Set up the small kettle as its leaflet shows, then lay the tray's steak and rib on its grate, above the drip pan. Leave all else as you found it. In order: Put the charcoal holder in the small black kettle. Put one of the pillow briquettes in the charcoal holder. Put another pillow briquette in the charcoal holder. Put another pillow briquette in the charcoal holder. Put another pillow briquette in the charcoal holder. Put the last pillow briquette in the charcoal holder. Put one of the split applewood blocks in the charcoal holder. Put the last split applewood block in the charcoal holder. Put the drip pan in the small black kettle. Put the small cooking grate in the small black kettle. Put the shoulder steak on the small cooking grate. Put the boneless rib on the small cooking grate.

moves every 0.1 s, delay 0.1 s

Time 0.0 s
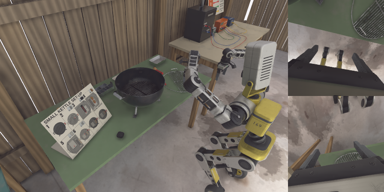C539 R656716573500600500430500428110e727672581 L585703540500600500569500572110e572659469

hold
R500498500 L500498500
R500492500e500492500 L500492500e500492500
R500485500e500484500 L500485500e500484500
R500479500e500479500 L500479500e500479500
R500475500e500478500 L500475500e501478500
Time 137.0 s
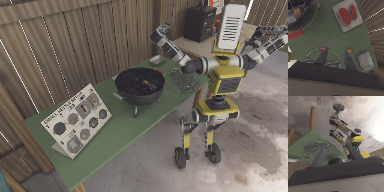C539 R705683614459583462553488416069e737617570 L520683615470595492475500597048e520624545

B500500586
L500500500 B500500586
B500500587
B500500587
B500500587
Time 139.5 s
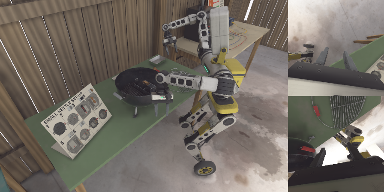C539 R555682607532583455590488541069e605617635 L530683425504595470401500488048e597624415

B500500539
R500500501 B500500535
B500500531
B500500528
B500500524
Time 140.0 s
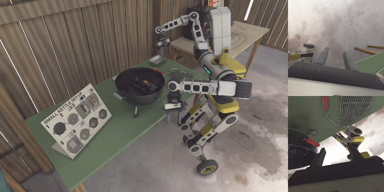C539 R544682596538583460584488553069e591617630 L545683411508595470403500474048e612624412

B500500519
B500500515
R501500501 L499500501 B500500511
B500500507
hold
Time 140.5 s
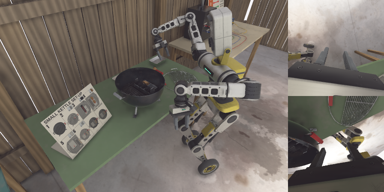C539 R540682591540583462580488558069e586617628 L552683406510595471405500468048e618624411

hold
hold
R500502500 L500502500
R500509500e500509500 L500509500e500509500
R500518500e500518500 L500518500e500518500
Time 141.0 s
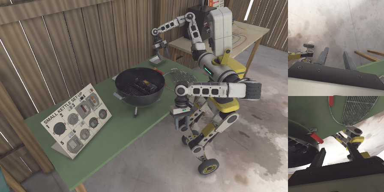C539 R540684590540583462580488559069e585618628 L552685406510595471405500468048e617625411

R500522500e500522500 L500522500e500522500
R500520500e500521500 L500520500e500521500
R500515500e500517499 L500515500e501517500
R500507500e500509499 L500508500
hold
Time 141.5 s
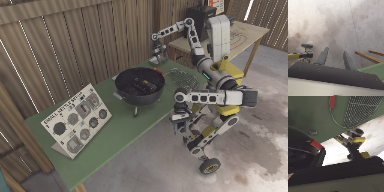C539 R540693590540583462580488559069e586628627 L552694406510595471405500468048e618635411

hold
L500500500
R500501500
R501502502
R506508513502505501500
R513516527503511502500
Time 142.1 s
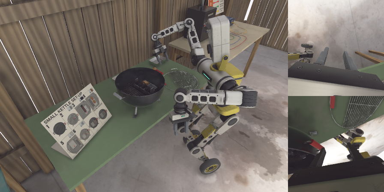C539 R541694591540584462581488558069e588628628 L552694406510595471405500468048e618635411

R518521536504514502500
R519523540505516502500
R517524542506516502500
R514524542506516502500
R507525543506516502500
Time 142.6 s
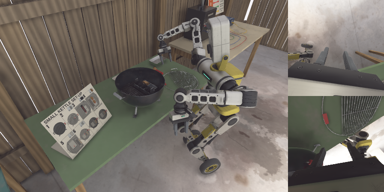C539 R549706612525588460594488532069e602628631 L552694406510595471405500468048e618635411

R499527544506516503500
R494528544506516503500
R490527544506516502500
R484527542506516502500
R477526539505516502500
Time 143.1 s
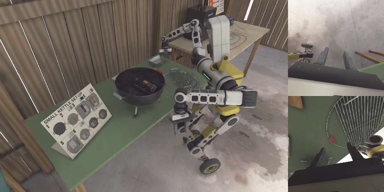C539 R546720636508593464600491500069e599634635 L552694406510595471405500468048e618635411

R471525537505516503500
R466524535506517503500
R465523532506516502500
R467521530505515502500
R475516523504511502500
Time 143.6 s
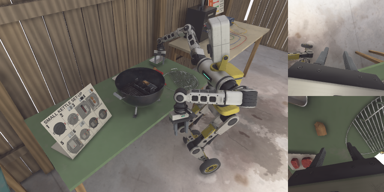C539 R530734655495596472595497470069e587648641 L552694406510595471405500468048e618635411

R484510514503507502500
R491504506
hold
hold
hold
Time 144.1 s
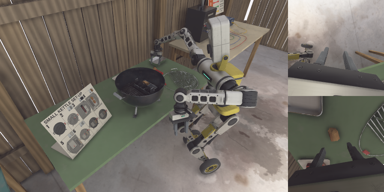C539 R523737661490597476592500461069e584651641 L552694406510595471405500468048e618635411

R499514500500501500500
R498528500
R498533501
R499530501
R499524500
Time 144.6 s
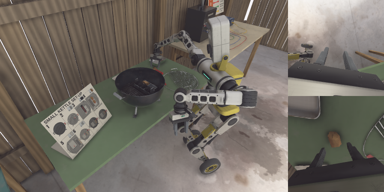C539 R523750661490597476592500461069e581659643 L552694406510595471405500468048e618635411

R500519500
R500512500
R500507500
hold
R500501500
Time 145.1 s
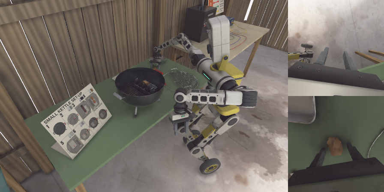C539 R523756661490597476592500461069e580664644 L552694406510595471405500468048e618635411

hold
hold
R500500500500500500460
R500500500500500500460
R500500500500500500460
R500500500500500500490
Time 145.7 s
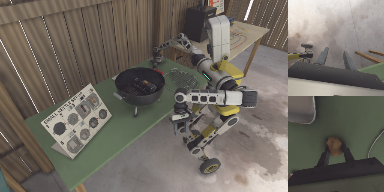C539 R523756661490597476592500461039e580664644 L552694406510595471405500468048e618635411

R500497499500500500490
R499482495500500500490
R498465490
R498457480
R497457471
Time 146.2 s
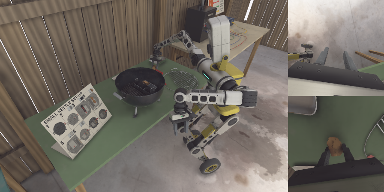C539 R522744656490597477592500460039e583653642 L552694406510595471405500468048e618635411

R496458466
R496458465
R496459464499497500500e510473488
R496459464499494500500e510477488
R496459464500491500500e508479488
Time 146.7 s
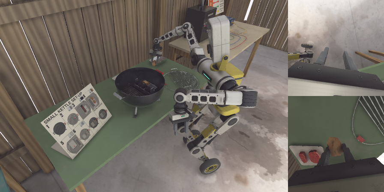C539 R520721637491597476593500464039e588636635 L552694406510595471405500468048e618635411

R497459464500488500500e506481488
R497459464499486500500
R497459464499484500500
R496460464500483500500
R496462463500483499500e497495495
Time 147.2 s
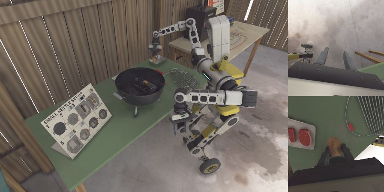C539 R519698617497597475600500491039e590627628 L552694406510595471405500468048e618634411

R496470460499484499500e493501499
R496480456499484500500
R496491451499483500500
R495497447499483500500e478502495
R494499447499483500500e475503493
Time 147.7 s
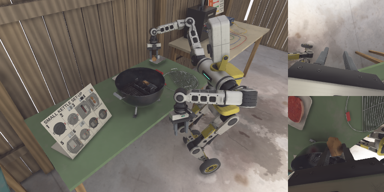C539 R518689591507597475597499523039e583626625 L552694406510595471405500468048e618634411

R494500447499483501500e473502489
R494501447500484501500e471501485
R495504448499484500500e469503483
R495513451499484500500e467507483
R494522455499484501500e466512484
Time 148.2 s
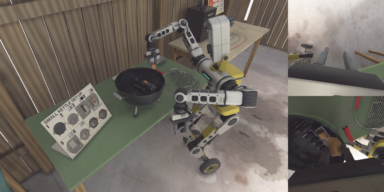C539 R516691563514597479585499553039e566627616 L552694406510595471405500468048e618635411

R494528460499484501500e466516484
R495531465499485500500e467520486
R497525474499489500500e475519490
R498516485500494501500e485512493
R498507493500497501500e494504496
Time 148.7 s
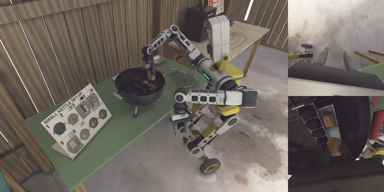C539 R515705546519597482571499571039e552636608 L552694406510595471405500468048e618635411

hold
hold
hold
R501512499
R502524498
R502527498
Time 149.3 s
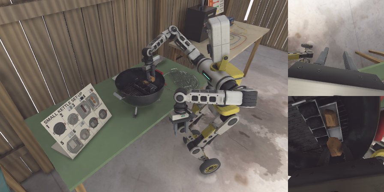C539 R515709545519597482570500572039e550637607 L552694406510595471405500468048e618635411

R501523499
R501518500
R501514500
R500509500
R500506500
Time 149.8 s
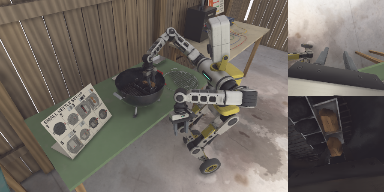C539 R515719545519597482570500572039e548640606 L552694406510595471405500468048e618635411

hold
hold
hold
R500499500500500500510
R500500500500500500508
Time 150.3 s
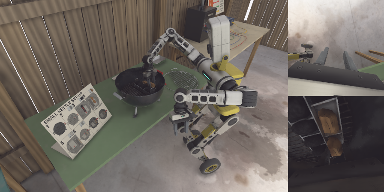C539 R515720545519597482570500572039e548640606 L552694406510595471405500468048e618635411

hold
hold
R499491501
R498474505
R494463513501500502500e513492511
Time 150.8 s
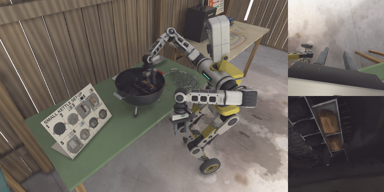C539 R515715546518597482570500572047e549638607 L552694406510595471405500468048e618635411

R490462523502500503500
R486465532503501504500
R484468538503501505500
R483469540504500505500
R483470541504500505500
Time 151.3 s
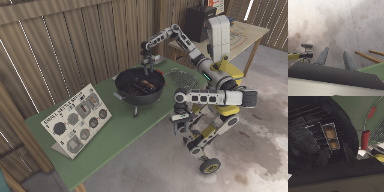C539 R507696563510599487570502571047e558635615 L552694406510595471405500468048e618635411

R485472542504501505500
R490478544504501505500e513504516
R497485546504500506500
R505493550504500506500
R510498552504501505500
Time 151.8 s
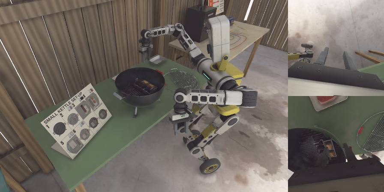C539 R503685588499600493571506571047e567638626 L552694406510595471405500468048e618634411

R511500552504501505500
R511501552504501505500
R512500552504500505500e521536526
R512500552505500505500
R511501552505501505500
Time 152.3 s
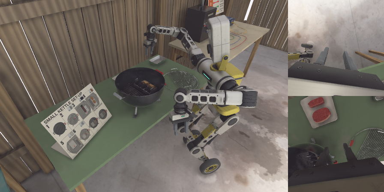C539 R508685617489599499571509570047e578655641 L552694406510595471405500468048e618634411

R509501543504501504500
R506501526
R503500514502500501500
R502499510502500501500e498510501
R502499510e505499502
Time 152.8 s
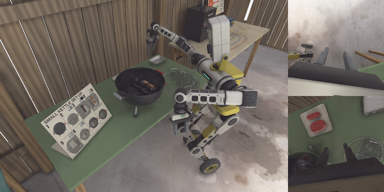C539 R511685631484599502571510570047e578671644 L552694406510595471405500468048e618635411

R503500510501500501500e510494503
R503500510e511492503
R503500510501500501500e513490503
R502500511501501501500e512489502
R502500510501500501500e512493502
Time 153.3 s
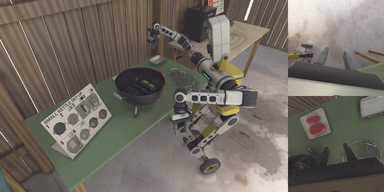C539 R512685637482598504571510570047e584666645 L552694406510595471405500468048e617634411

R504501516501500502500e516490502
R508503532502500504500e527483502
R513508544504501505500e535484502
R517515546504501506500
R519522544503501506500
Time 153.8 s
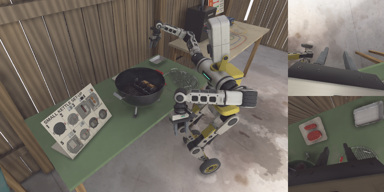C539 R517689655475596509571512570047e599659646 L552694406510595471405500468048e618634411

R520525542503501505500
R520525541504500505500
R521526542504500505500
R521526542504501505500
R520526541504501505500e519511499
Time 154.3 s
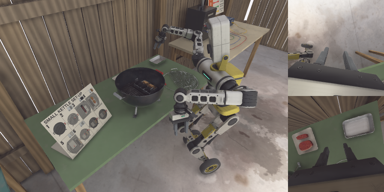C539 R527703678465593515570515570047e614660646 L552694406510595471405500468048e618634411

R520525541504501505500
R520525541504501505500
R520525541504501506500
R520526542504500506500
R521526542503500505500
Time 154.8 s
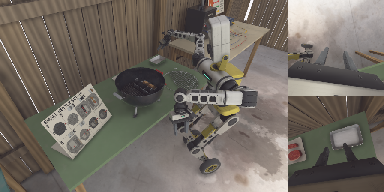C539 R538718701456587521569518570047e620667646 L552694406510595471405500468048e618634411

R520525541503501505500
R519524540504501505500e494524503
R519524539504501505500e490527503 Le499501500
R517521534503501504500
R511514524503500503500
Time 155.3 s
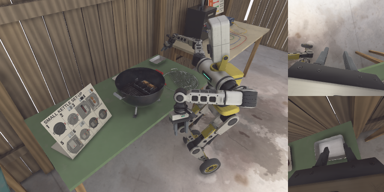C539 R548731723448581526568521570047e615680648 L552694406510595471405500468048e618635411

R506508514502500502500
R503503506
hold
hold
hold
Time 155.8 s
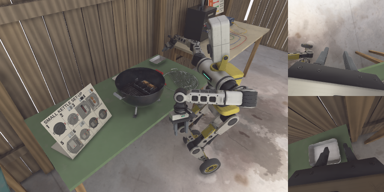C539 R549733726447580527568521571047e612682648 L552694406510595471405500468048e618635411

R498514498500501500484
R495529497
R494533496
R495530496
R496525496
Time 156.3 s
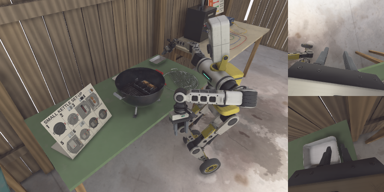C539 R547746725447580528568521570031e610688647 L552694406510595471405500468048e618635411

R497520497
R499513498
R499507499
R500503499
R500501500
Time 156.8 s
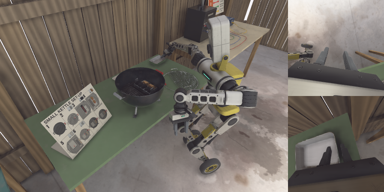C539 R546753724447580528568521570031e609691647 L552694406510595471405500468048e618635411

hold
hold
R500500500500500500469
hold
hold
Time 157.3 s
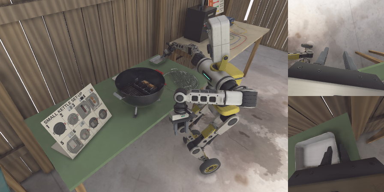C539 R546753724447580528568521570002e609691647 L552694406510595471405500468048e618635411

hold
R500497499
R498483495
R496467490
R492459481e525475499
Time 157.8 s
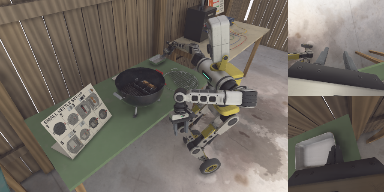C539 R546745722447580528568521570002e613686647 L552694406510595471405500468048e618635411

R489458473e525474498
R487459469e523473496
R487460467e518473495
R486461466e514474495
R486461466e509477496
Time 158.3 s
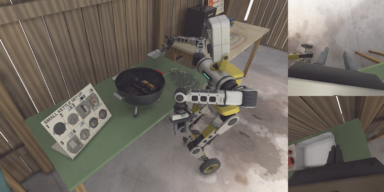C539 R539723705447580528568520570002e625671645 L552694406510595471405500468048e617635411

R486460467e508480495
R486460467e504481496
R486461467e502481496
R486461467e500482496
R487460467e498484497
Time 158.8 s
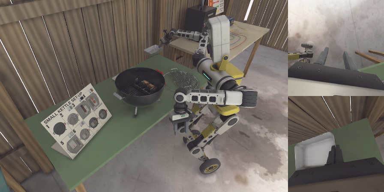C539 R532701686447580528568521570002e628660643 L552694406510595471405500468048e618635411

R487460467e497485497
R486463466e493485498
R485467464e491487499
R483475460
R482485457
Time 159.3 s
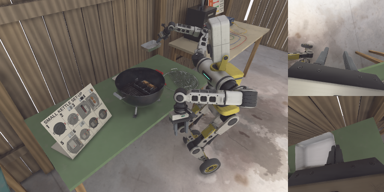C539 R525682666447580528568521570002e624652642 L552694406510595471405500468048e618635411

R480494454500498500500
R478499451500496500500
R477500452499493500500
R477500453499489500500
R476500456500485501500
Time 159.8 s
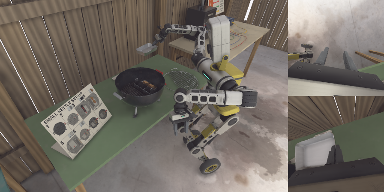C539 R514680640445580522561520577002e613648643 L552694406510595471405500468048e617635411

R476500458500483501500
R476500459499482500500
R476500459499481500500
R476500458500481500500e465519505
R477500459500482501500
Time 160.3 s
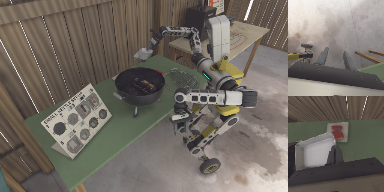C539 R501680617441580503531520593002e597655645 L552694406510595471405500468048e618635411

R481500468499486501500
R486500477500490500500
R489500480500491500500
R489500481499492500500e479513497
R488501480499492501500e488496496
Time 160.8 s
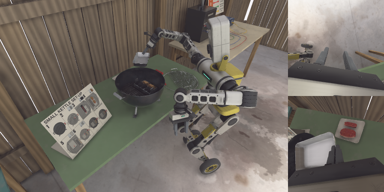C539 R494681603441580490511521597002e582664644 L552694406510595471405500468048e618635411

R486504475500489501500e495474493
R484503471500488501500e493463488
R482505467500486500500
R479509462499483500500
R477511457499482501500
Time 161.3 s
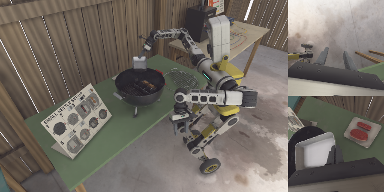C539 R485684586446581476487520597002e575649637 L552694406510595471405500468048e618635411

R477512455499481501500
R478511454499481501500
R477511454499481501500
R477511454500481501500
R477512454500481500500
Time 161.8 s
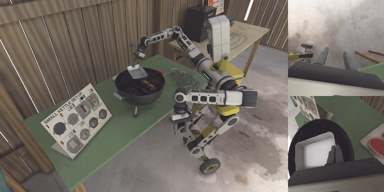C539 R473691561458580458454521586002e558643622 L552694406510595471405500468048e618635411

R478511455499482500500
R480511456499483501500
R484509463500485501500
R489505474500490501500
R494502486499495501500
